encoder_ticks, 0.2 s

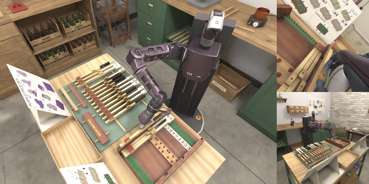R joints 111 35 -120 106 63 -72 101, 553 -145 105, -1 -1 -100, 91 -40 0, 11, tips 14 22 91, 15 54 92, 6 37 55, -9 35 48, -18 34 44. Torso joints 562. Base. Camera 967 8 967, -56 -27 -78, -44 90 0
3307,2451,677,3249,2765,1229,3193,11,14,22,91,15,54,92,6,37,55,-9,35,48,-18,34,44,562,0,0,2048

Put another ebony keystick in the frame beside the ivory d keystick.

3272,2356,689,3155,2774,1243,3210,0,15,25,89,16,49,90,6,37,55,-9,35,49,-18,34,45,563,0,0,2048
